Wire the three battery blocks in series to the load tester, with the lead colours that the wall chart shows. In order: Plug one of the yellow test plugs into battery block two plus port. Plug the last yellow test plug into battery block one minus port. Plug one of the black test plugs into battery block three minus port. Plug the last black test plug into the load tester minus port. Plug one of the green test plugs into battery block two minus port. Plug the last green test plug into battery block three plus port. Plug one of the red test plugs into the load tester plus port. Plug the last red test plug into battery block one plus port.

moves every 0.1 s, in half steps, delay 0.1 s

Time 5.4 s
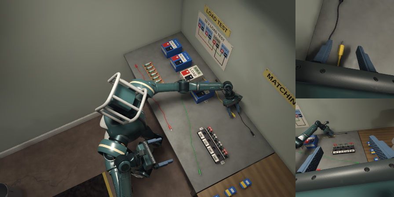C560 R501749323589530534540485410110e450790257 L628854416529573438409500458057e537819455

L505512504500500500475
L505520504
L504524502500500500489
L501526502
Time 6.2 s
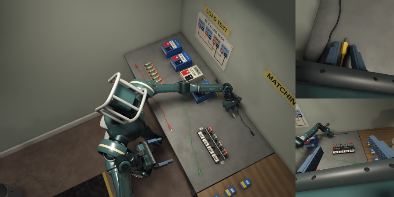C560 R502749324589530534540485410110e450790257 L629861416529573438409500458028e538819452

hold
L500500500500498500472
hold
hold
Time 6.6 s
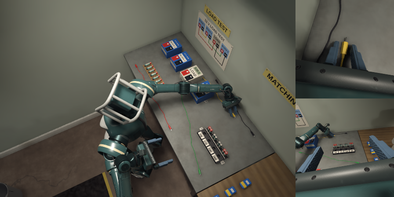C560 R501749323589530534540485410110e450790257 L629862416529573438410500457026e538819452

hold
hold
hold
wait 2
L493492497499500498500
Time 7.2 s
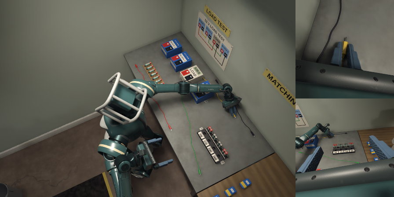C560 R501749323589530534540485410110e450790257 L629862416529573438410500457013e538819452

L484482494501502497500
L470470491501502494500
L458458494503502491500e463542550
L447452513506504484500e454538568
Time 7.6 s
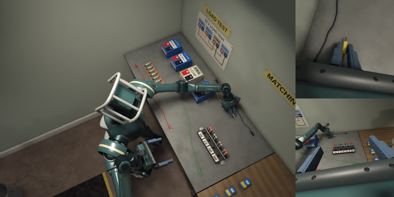C560 R502749323589530534540485410110e450790257 L626858415530573439409502458013e534824458

L442450540512506478500e446524585
L441454571518508472500
L439458594523510466500
L438458607527512464500
